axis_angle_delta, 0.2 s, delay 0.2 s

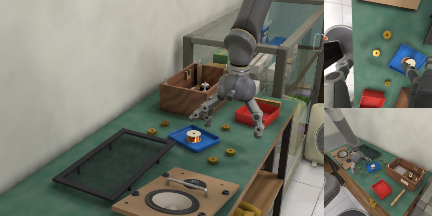R 451 40 96, 4 0 -100, 98 -18 4, 137, tips 0 -82 177, 30 125 157, 0 78 178, -30 124 157. Base. Camera 378 1218 683, 22 -88 -41, -97 -24 -1

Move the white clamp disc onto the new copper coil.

position: 2.7 -7.9 5.4; rotation: -0.02 0.14 0.99 16.0; gripper: 11.0; thumb: 0.0 1.1 0.0; index: 0.0 0.0 0.0; middle: 0.0 -1.9 -0.1; ring: 0.0 0.0 0.0
base: 0.0 0.0 0.0
